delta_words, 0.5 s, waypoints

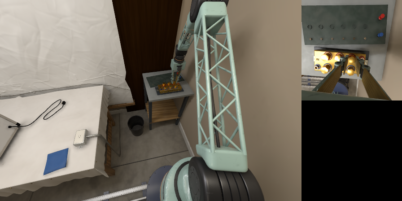R 255 770 918, 0 100 0, 99 0 15, 28. Camera 859, 0 77 64, 100 0 0

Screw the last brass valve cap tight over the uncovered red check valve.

R right 0 ccw 23 open 10
